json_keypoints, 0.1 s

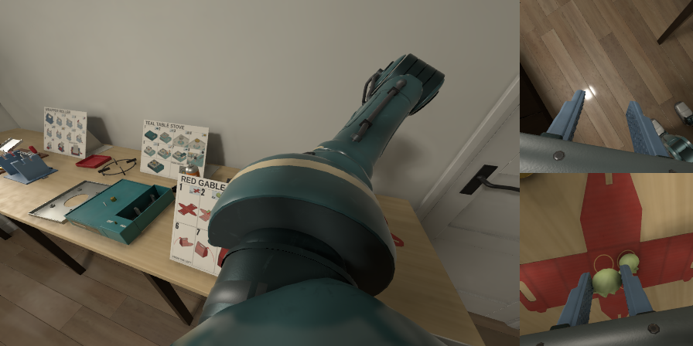R -91 -640 87, -32 -5 -95, -18 -98 11, 33. L 461 250 119, 36 -17 -92, -71 -69 -15, 50. Base. Head -74 35. Camera 53 -85 588, 22 -78 -58, -96 -27 0
{"right": {"points": [-52.7, -634.7, 200.2, -86.3, -614.4, 83.8, -96.1, -666.2, 89.7]}, "left": {"points": [417.3, 270.0, 228.7, 435.7, 225.7, 113.2, 485.6, 274.0, 124.0]}, "base": [0.0, 0.0, 0.000], "head": [-1.299, 0.619]}

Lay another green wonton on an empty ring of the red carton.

{"right": {"points": [-67.2, -629.7, 185.8, -110.8, -609.0, 72.9, -113.0, -660.6, 76.1]}, "left": {"points": [417.3, 269.9, 228.8, 435.7, 225.7, 113.3, 485.6, 274.0, 124.1]}, "base": [-0.2, 0.1, 0.000]}
